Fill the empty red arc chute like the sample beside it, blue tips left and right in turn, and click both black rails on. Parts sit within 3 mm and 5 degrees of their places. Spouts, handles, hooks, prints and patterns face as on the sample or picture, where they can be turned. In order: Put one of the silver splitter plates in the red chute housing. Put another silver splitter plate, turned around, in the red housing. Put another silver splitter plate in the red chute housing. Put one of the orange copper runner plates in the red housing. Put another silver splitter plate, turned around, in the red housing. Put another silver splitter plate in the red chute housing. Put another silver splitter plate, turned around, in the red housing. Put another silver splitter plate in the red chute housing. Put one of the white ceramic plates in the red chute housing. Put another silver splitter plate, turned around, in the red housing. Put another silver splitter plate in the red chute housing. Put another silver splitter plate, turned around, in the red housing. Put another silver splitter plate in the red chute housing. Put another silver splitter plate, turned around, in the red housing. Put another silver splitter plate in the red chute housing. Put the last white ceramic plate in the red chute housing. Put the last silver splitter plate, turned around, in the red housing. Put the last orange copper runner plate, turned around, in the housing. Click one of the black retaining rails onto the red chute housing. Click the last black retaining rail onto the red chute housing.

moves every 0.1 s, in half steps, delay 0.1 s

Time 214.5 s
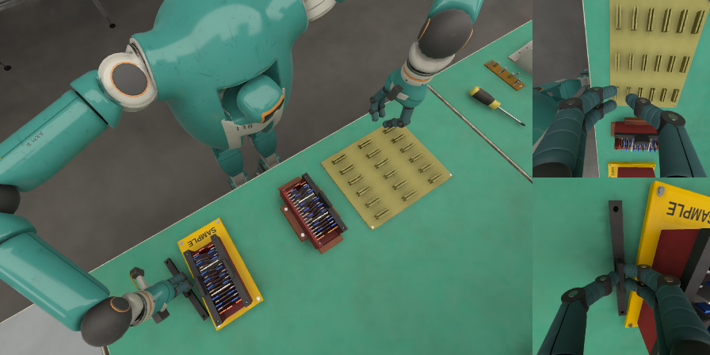C569 R440670237515598513573480565003t500490644i512510646m488510646e376595277 L574632340500600500552500415011t500515645i512486646m488486647e597557410

R500458500
R500424500
R500400500
R502392501
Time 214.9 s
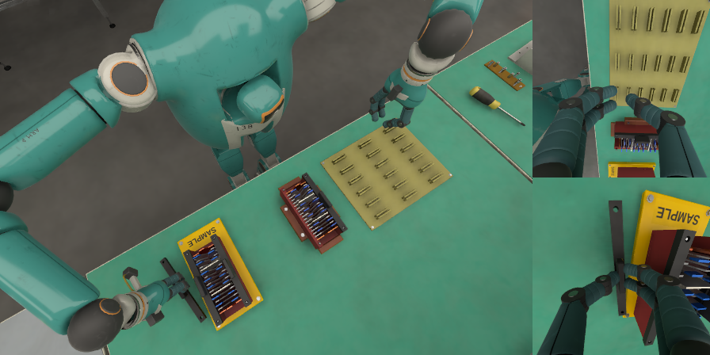C569 R440658237515598513574480565003t500490644i512510646m488510646e375589278 L574632340500600500552500415011t500515645i512486646m488486647e597557410

R518406509500500500500
R540436524499502502500e513480493
R568466540499504502500
R596486555499506502500
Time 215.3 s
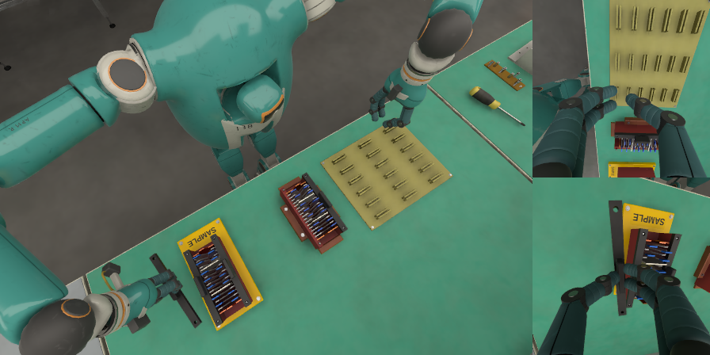C569 R446641240514598512574481564003t500490644i512510646m488510646e377585277 L574632340500600500552500415011t500515645i512486646m488486647e597558410

R613496566499506502500
R616500569500506503500
R616500569500508503500e583516456
R616500569499508502500e593510459
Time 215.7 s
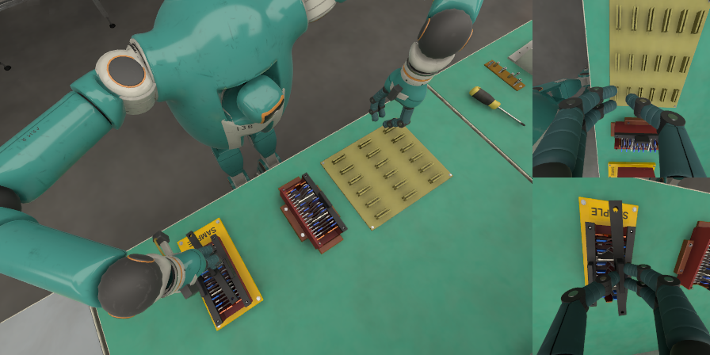C569 R470640255513599511578483561003t500490644i512510646m488510646e393590267 L574632340500600500552500415011t500515645i512486646m488486647e597557410

R615500570499508502500e604510465
R617502571499508502500
R616500569497506500500
R616504569499506502500
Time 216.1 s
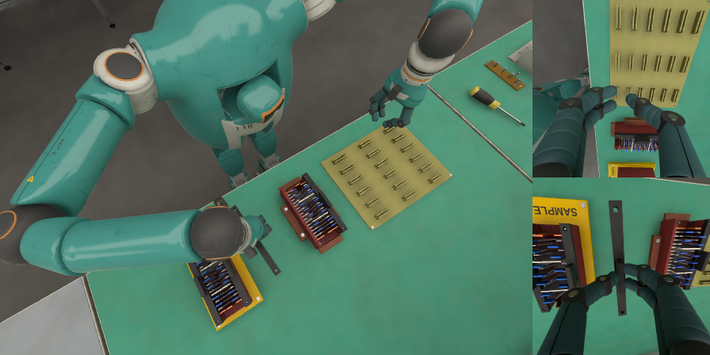C569 R496639270512599509581485556003t500490644i512510646m488510646e418592261 L574632340500600500552500415011t500515645i512486646m488486647e597557410

R609514562499508502500
R594532556499506502500
R563540539498504499500
R532534520498502499500e532510505
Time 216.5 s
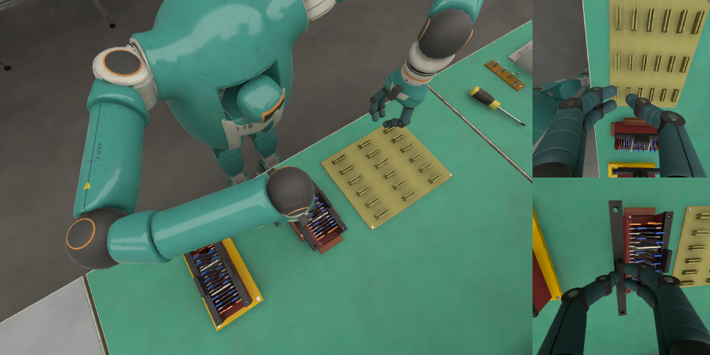C569 R518645284510599507584487553003t500490644i512510646m488510646e440596262 L574632340500600500552500415011t500515645i512486646m488486647e597557410

R511520506
R502508501
R500502500
hold
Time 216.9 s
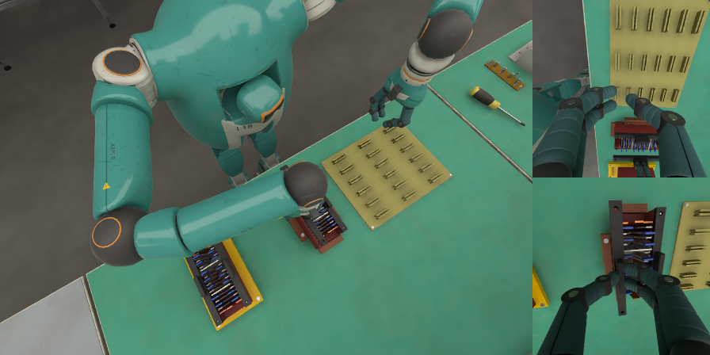C569 R520648285511599506584487552003t500490644i512510646m488510646e442596262 L574632340500600500552500415011t500515645i512486646m488486647e597557410

hold
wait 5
R500504497
R498508496502502501500
R500512497
